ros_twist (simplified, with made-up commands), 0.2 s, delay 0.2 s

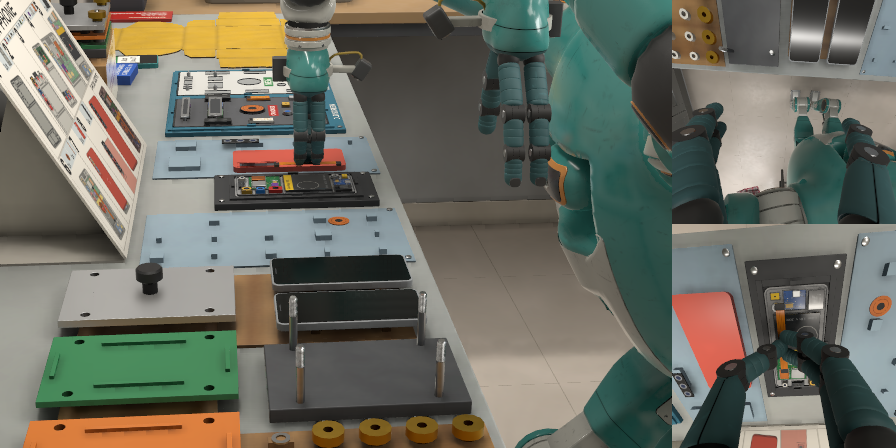R 441 -223 42, 0 -1 -100, 2 100 -1, 0, tips 0 -5 145, 12 4 146, -12 4 146. L 293 228 200, 0 0 -100, 0 -100 0, 126, tips 0 75 145, 12 -74 147, -12 -74 147. Base. Camera 561 1205 526, -10 -92 -38, -99 11 1

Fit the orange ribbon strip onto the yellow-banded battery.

right_twist: {linear: {x: 0.002, y: 0.005, z: -0.029}, angular: {x: 0.00, y: 0.00, z: 0.00}}
right_gripper: {position: 0.000}
right_thumb: {thumb_x: 0.000, thumb_y: 0.000, thumb_z: 0.000}
right_index: {index_x: 0.000, index_y: 0.000, index_z: 0.000}
right_middle: {middle_x: 0.000, middle_y: 0.000, middle_z: 0.000}
left_twist: {linear: {x: 0.000, y: 0.000, z: 0.000}, angular: {x: 0.00, y: 0.00, z: 0.00}}
left_gripper: {position: 0.126}
left_thumb: {thumb_x: 0.000, thumb_y: 0.000, thumb_z: 0.000}
left_index: {index_x: 0.000, index_y: 0.000, index_z: 0.000}
left_middle: {middle_x: 0.000, middle_y: 0.000, middle_z: 0.000}
cmd_vel: {linear: {x: 0.000, y: 0.000}, angular: {z: 0.00}}
